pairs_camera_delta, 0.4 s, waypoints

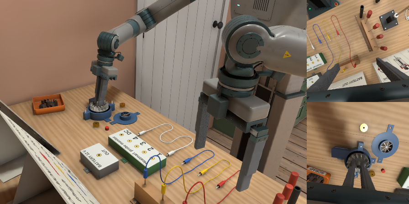R -232 -1 1133, -20 92 32, 67 37 -64, 16. L 139 126 556, -5 89 46, 45 43 -78, 128. Base. Camera 1396, 5 -89 -46

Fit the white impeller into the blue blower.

R: position x=-1 y=+19 z=+10 rotation rx=-0.1 ry=+0.0 rz=+0.1 grip=-16 | L: position x=+0 y=+0 z=+0 | base forward=+0 left=+0 turn_left=+0.0
